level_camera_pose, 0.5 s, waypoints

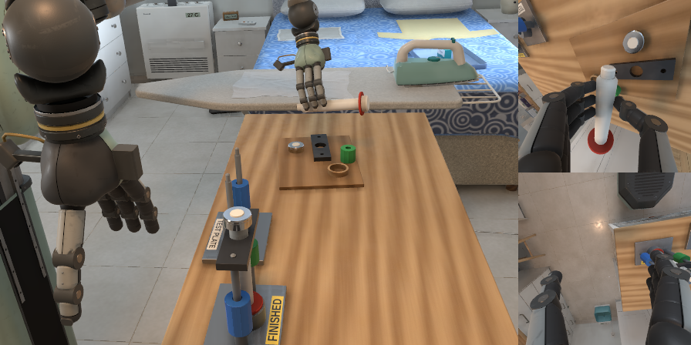R -181 334 451, 0 100 0, 19 0 98, 126, tips 0 -75 145, 23 74 147, 0 74 147, -23 74 147. L 119 486 1272, 10 85 -52, 35 46 81, 23, tips 0 21 144, 23 -19 147, 0 -19 146, -23 -19 146. Base. Camera 1494, -3 47 88, 100 6 0
R455583363500600500519500598126t500500500i500500500m500500500r500500500 L530622568510585448535546581023t500500500i500500500m500500500r500500500 B500500500

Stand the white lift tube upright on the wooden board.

L528616561511570430484571569008t500489496i500507498m500507498r500506498
